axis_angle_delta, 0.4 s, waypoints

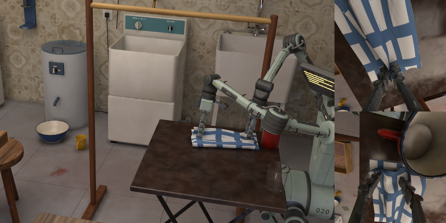R 458 136 801, 14 -2 -99, 0 100 -2, 59. L 669 182 806, 10 13 -99, -3 99 13, 9. Camera 584 1843 1664, 13 -90 -42, -98 -17 6

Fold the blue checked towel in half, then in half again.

right position: 0.0 0.0 -0.1; rotation: -0.78 -0.04 -0.62 0.1; gripper: 5.9
left position: -0.1 0.9 -0.1; rotation: -0.37 -0.08 0.92 4.1; gripper: 3.0
